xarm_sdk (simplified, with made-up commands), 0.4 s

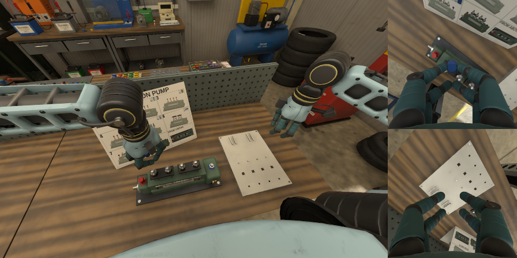R 344 -383 226, 0 0 -100, -79 61 0, 26, tips 19 -21 131, 19 21 131, -19 21 131, -19 -21 131. L 335 76 228, 6 5 -100, 58 -82 -1, 14, tips 19 15 130, 19 -16 131, -19 -7 128, -19 7 128. Base. Head -13 52. Camera 127 -18 596, 60 -14 -78, -22 -98 0
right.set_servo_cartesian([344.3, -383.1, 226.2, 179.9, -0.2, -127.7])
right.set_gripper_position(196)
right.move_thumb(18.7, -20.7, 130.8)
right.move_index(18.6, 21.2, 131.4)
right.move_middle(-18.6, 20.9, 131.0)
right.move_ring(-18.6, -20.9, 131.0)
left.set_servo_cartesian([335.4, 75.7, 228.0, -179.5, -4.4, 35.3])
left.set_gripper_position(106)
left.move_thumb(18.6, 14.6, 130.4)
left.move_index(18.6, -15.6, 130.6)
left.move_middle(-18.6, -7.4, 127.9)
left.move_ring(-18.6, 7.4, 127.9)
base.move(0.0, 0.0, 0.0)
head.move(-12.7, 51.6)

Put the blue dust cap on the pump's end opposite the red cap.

right.set_servo_cartesian([344.3, -383.4, 226.0, 179.9, -0.2, -127.7])
right.set_gripper_position(194)
right.move_index(18.6, 20.6, 131.5)
right.move_middle(-18.6, 20.5, 131.0)
right.move_ring(-18.6, -20.5, 131.1)
left.set_servo_cartesian([315.8, -45.9, 225.2, -179.7, -4.1, 36.8])
left.set_gripper_position(0)
left.move_thumb(18.6, 9.4, 128.5)
left.move_index(18.6, -6.8, 127.4)
left.move_middle(-18.6, -6.9, 127.9)
left.move_ring(-18.6, 6.9, 127.9)
base.move(-0.1, 0.0, 0.0)
